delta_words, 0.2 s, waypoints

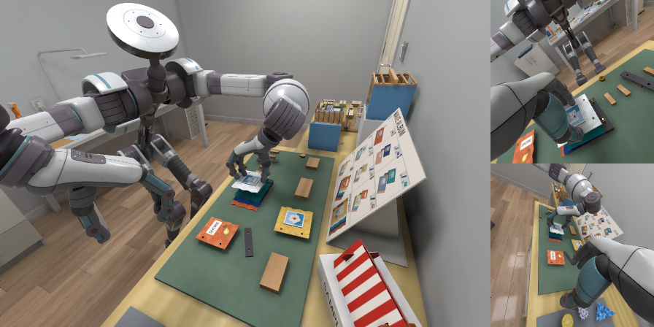R -227 283 282, -1 100 0, 84 1 55, 77, tips 21 9 153, 30 107 155, 6 107 154. L -9 428 605, 0 100 1, 89 1 -46, 62, tips 22 -16 153, 30 -91 154, 5 -107 155. Camera 506, -4 53 85, 100 7 0

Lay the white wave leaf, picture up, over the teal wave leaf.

R right 0 open 1t500500500i500500500m500500500 L right 8 down 1 away 5 tipaway 1 close 15t500489499i500500500m500509499
